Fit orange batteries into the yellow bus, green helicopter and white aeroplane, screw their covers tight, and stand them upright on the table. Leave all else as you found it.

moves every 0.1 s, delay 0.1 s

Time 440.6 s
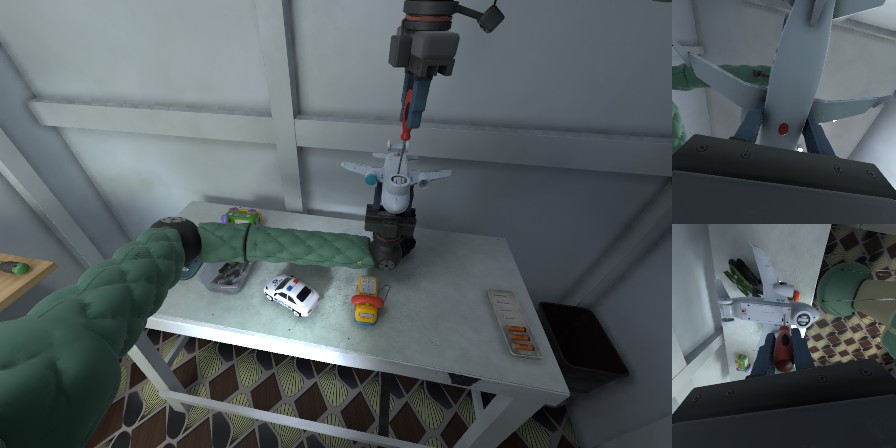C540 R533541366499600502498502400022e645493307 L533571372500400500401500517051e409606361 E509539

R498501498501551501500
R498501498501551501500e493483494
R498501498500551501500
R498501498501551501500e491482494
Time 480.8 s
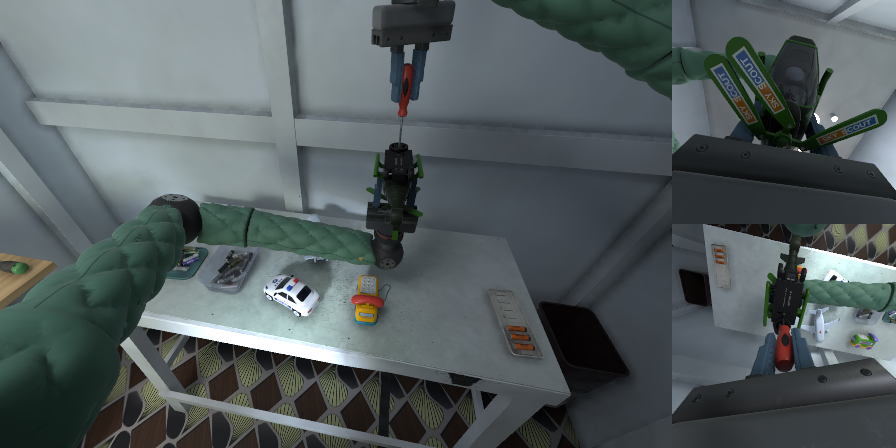C540 R533534376505600499410505457022e636525329 L533569372499400500401501516057e411594366 E509539

R500501499497445500500e496516507
R500501499497443500500e497512505
R500501499496444501500e498507503
R500501499496444500500e499506502
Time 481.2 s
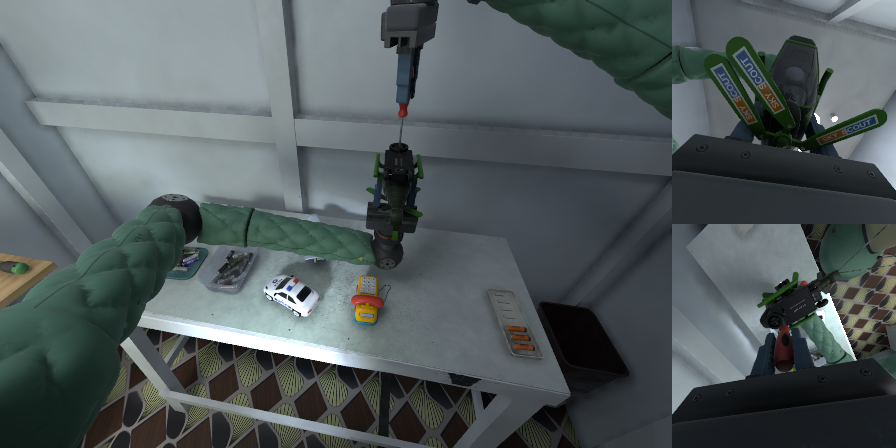C540 R533535377506600500471501404022e635528330 L533569371499400500401501516057e411594366 E509539

R499501500497445500500e498506503
R499501500497443500500e498507503
R499501500496444501500e497505503
R499502500496445501500e499506502
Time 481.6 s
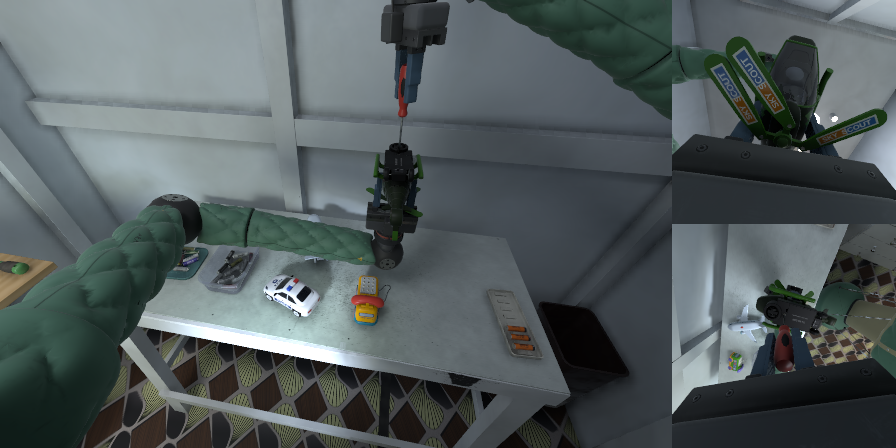C540 R533535377506600500551497414022e635527330 L533569372499400500401501516057e411594366 E509539

R499501499497445500500e498506503
R498501498497443500500e496506504
R498501499496444500500e498507503
R498501499496444500500e498507503
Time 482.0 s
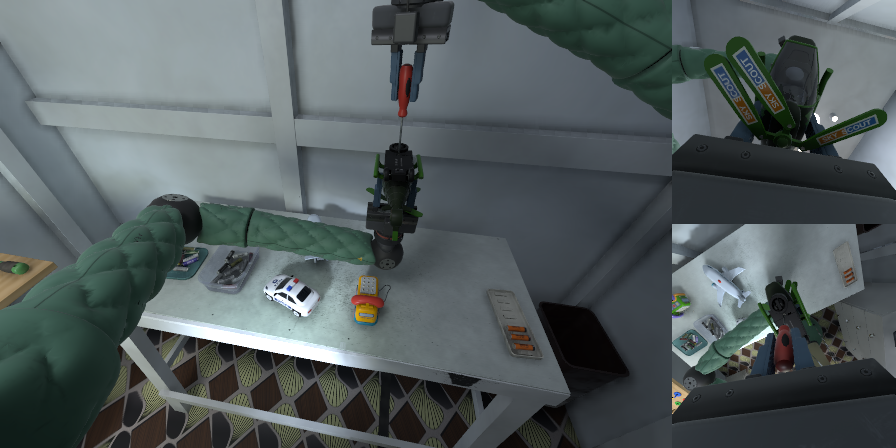C540 R532535377506600500598494479022e635527331 L533569372499400500401501516057e411594366 E509539

R498501499496444501500e498507503
R499501498497447501500e497505503
R499501498498465500500
R499501498499486500500
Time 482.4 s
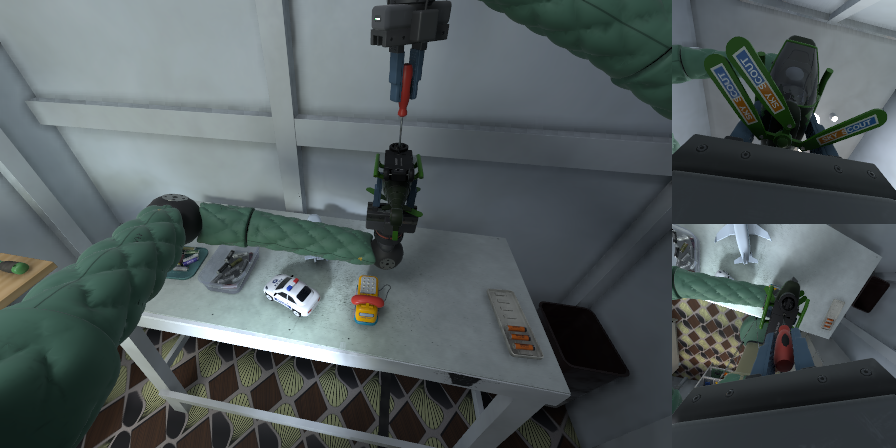C540 R532535377506600500588495547022e635528331 L533569372500400500401501516057e411594366 E509539

hold
hold
R499496498e499497500
R499492498500503500500e501487496
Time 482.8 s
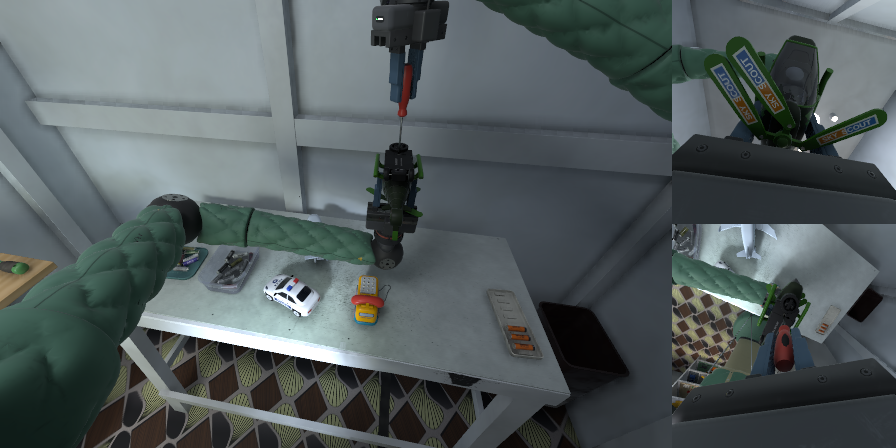C540 R532534377506600500587495549022e635527330 L533569371499400500401501516057e411594366 E509539

R500492498501518500500e502480493
R500495499501534500500e503483493
R500497499502544500500e501487495
R501498499503549500500
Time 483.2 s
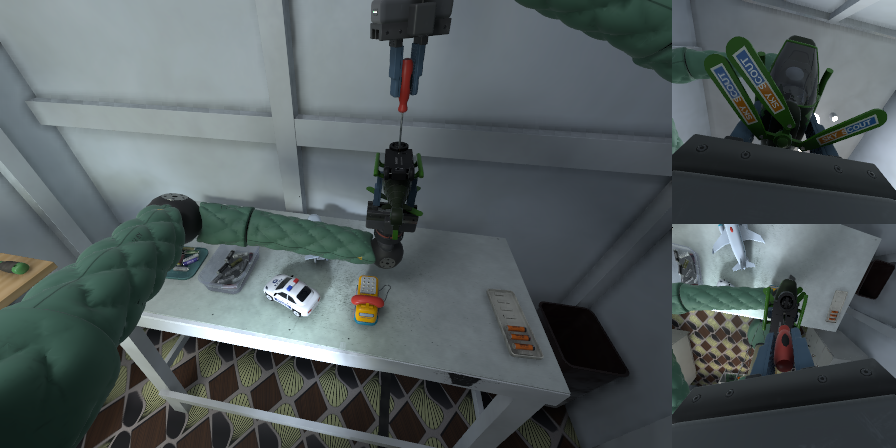C540 R532533377506600499600494508022e636517327 L533568372499400500401501516057e411593366 E509539

R501498499504553500500e501489495
R501498498503556500500
R500498497503556500500e501486494
R500499498503556499500
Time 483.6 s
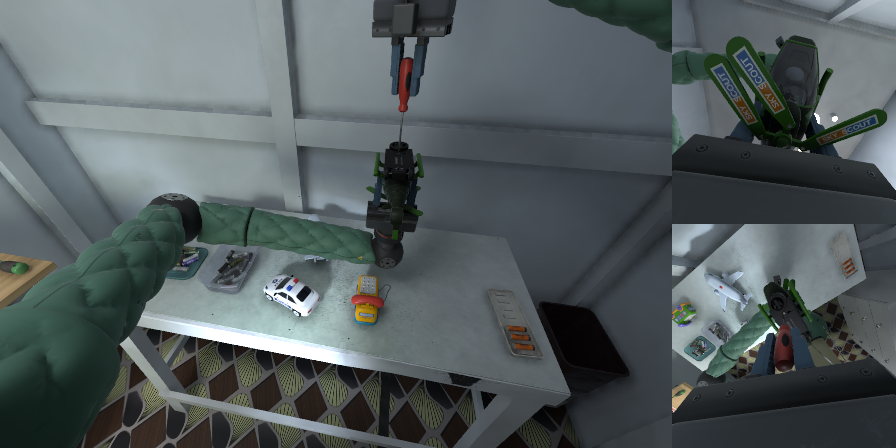C540 R532533377505600499574496432022e638511323 L533569372499400500401501516057e411593366 E509539

R500498498503554499500e499486494
R500498498503555500500
R500498498503556500500e498485494
R499498497503555499500
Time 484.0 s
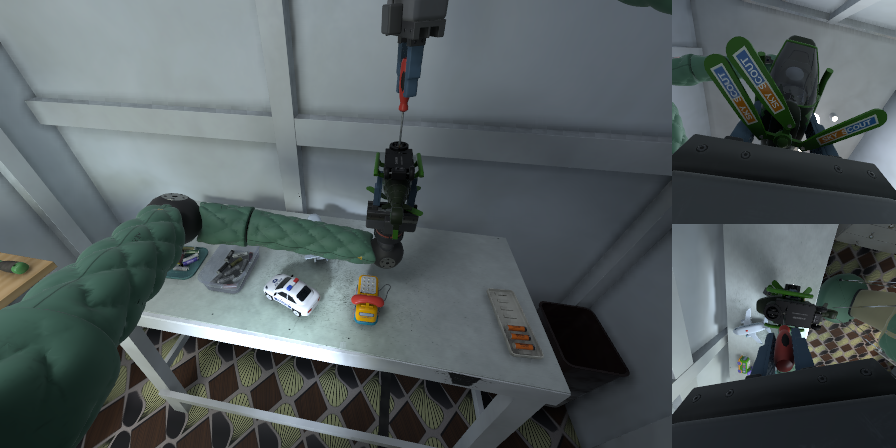C540 R533533377505600499501499400022e638503319 L533568372499400500401501516057e411593366 E509539

R499498497503556499500e497484494
R498499497503555500500
R499498498503555500500e495484494
R499498498504557499500
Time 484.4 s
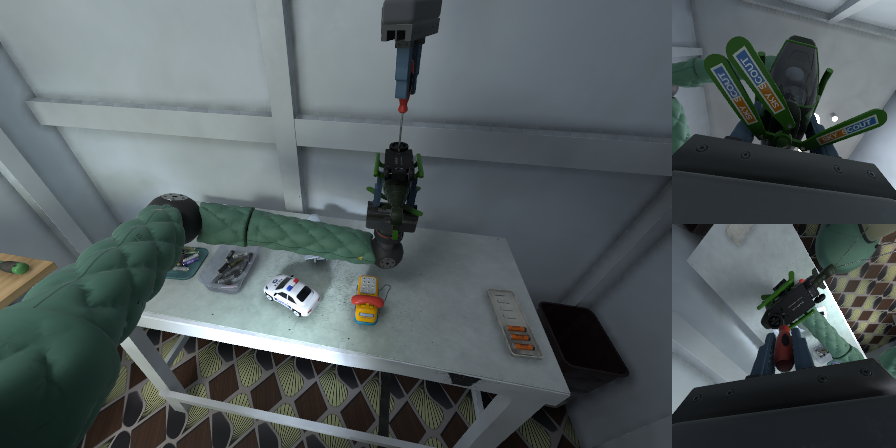C540 R532533377505600499426503432022e638494314 L533569372499400500401501516057e411593366 E509539

R498498498504558499500e493482493
R498498498503558500500
R498498499503558500500e492481493
R498498499504558500500
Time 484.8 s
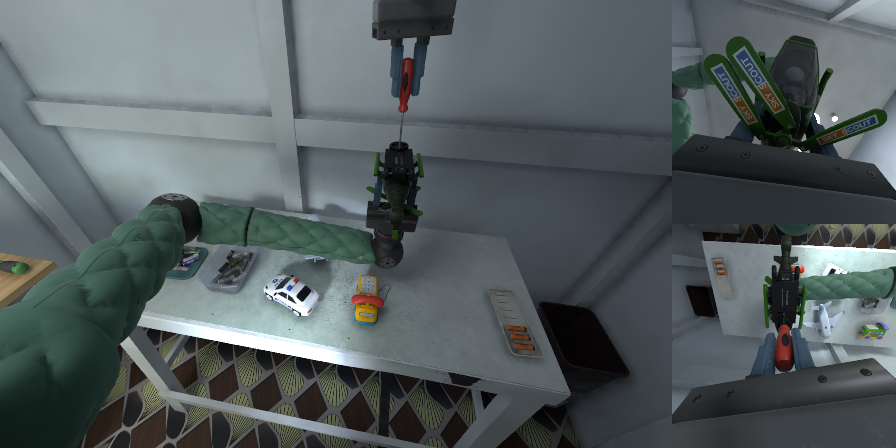C540 R532533376506600499401506514022e635484309 L533569372499400500401501516057e411593366 E509539

R498498499504557500500e489480492
R499499499503558500500
R499498500503558500500e486479492
R499498500503543499500
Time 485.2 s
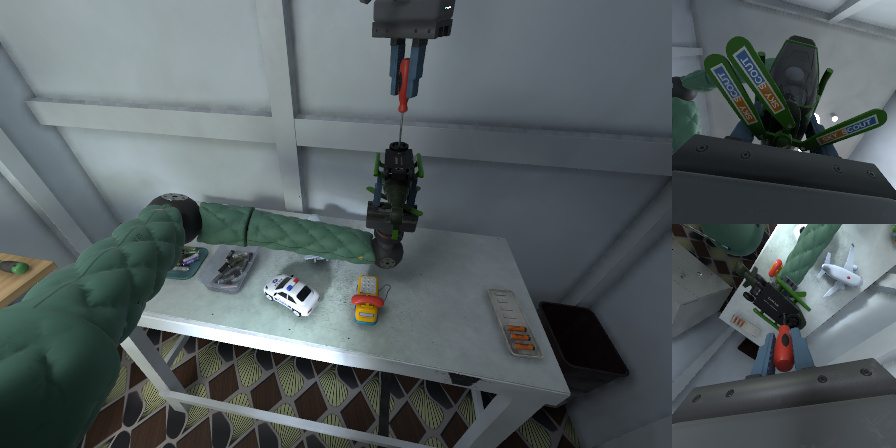C540 R532533377505600499446504584022e631474303 L533569372499400500401501516057e411593366 E509539

R499498499502524499500e495501505
R499499498501510500500
hold
hold
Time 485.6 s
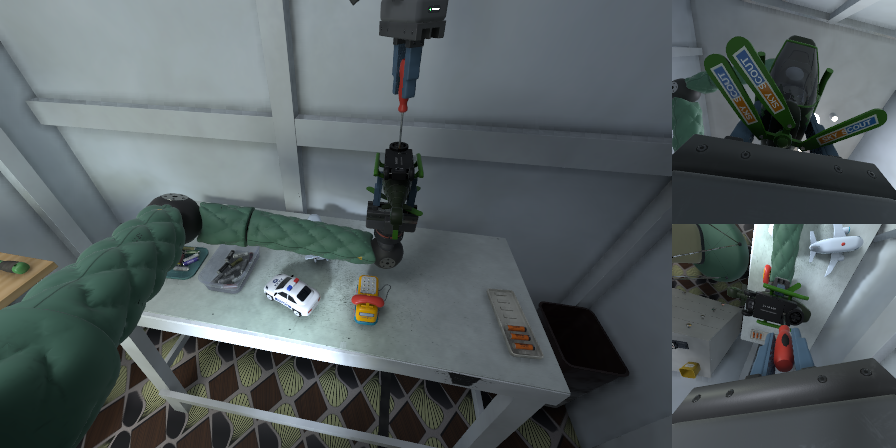C540 R532533377505600500467502594022e631472302 L533569372499400500401501516057e412593366 E509539

hold
hold
R499504499499497500500
R500510500498490500500
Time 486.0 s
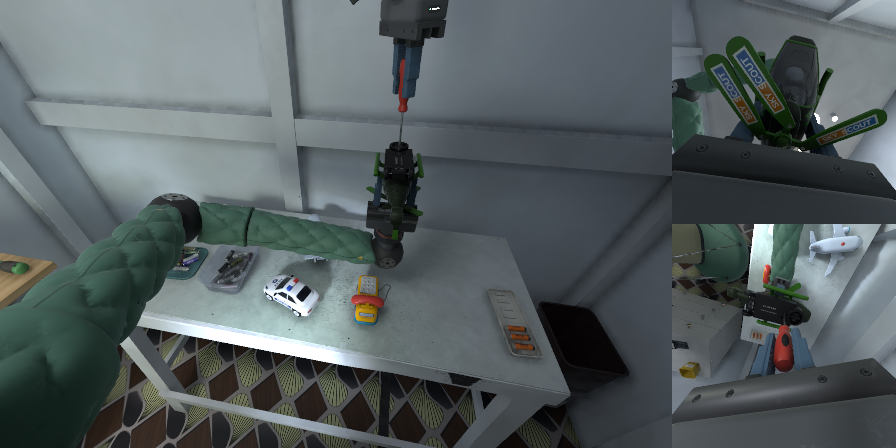C540 R532533377505600499465503594022e631473303 L533568372499400500401501516057e412593366 E509539

R501508500497471500500
R501504499497452500500e506528520
R501503498496443501500e507530520
R501502497496442501500
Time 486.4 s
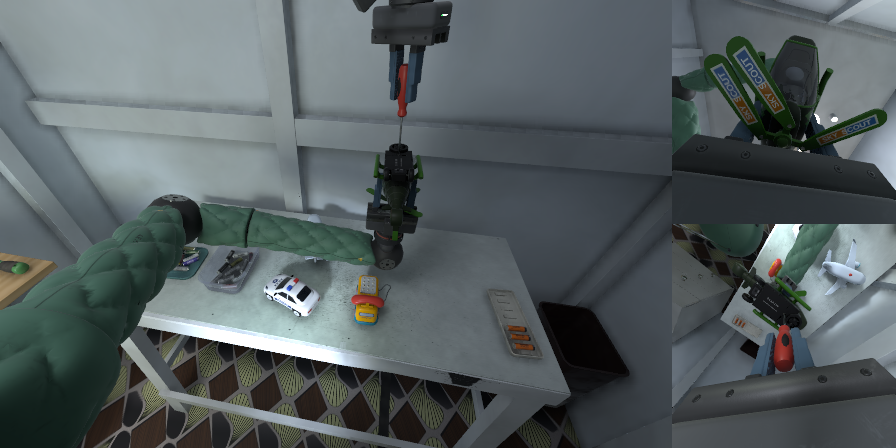C540 R532535377506600498418506557022e634481308 L534569372500400501401501516057e412594366 E509539

R501502497496441501500e507531519
R501503498496440501500
R501503499496441501500e504530518
R501503499496443501500
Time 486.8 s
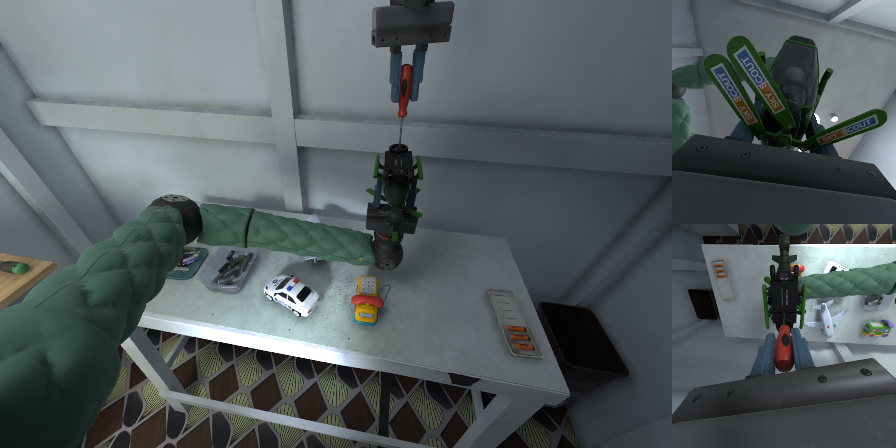C540 R532535377506600498404506474022e637492313 L533570372500400501401501516057e411594366 E509539

R500502499496444501500e502528515
R500503499496443501500
R500503499496443501500e500527515
R500503500496443502500
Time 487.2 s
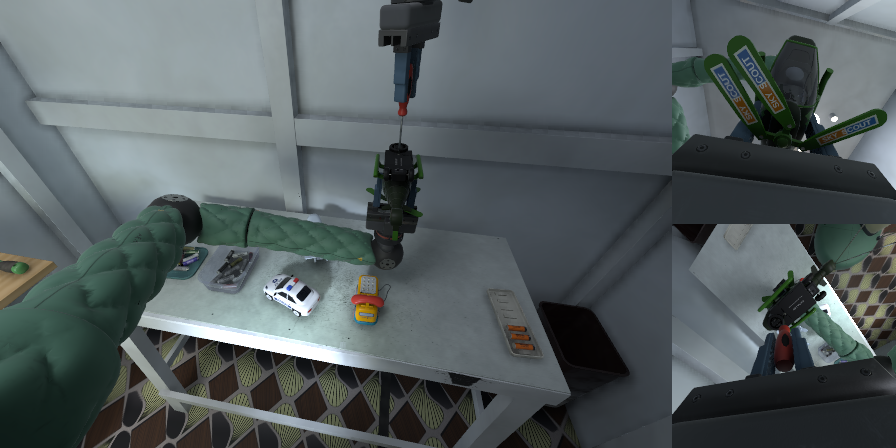C540 R533534377506600499455502411022e638500318 L533569372499400501401501516057e411594366 E509539

R500503499496444501500e499526514
R500503499496444501500
R499503499496443501500e497525514
R499503500496443501500
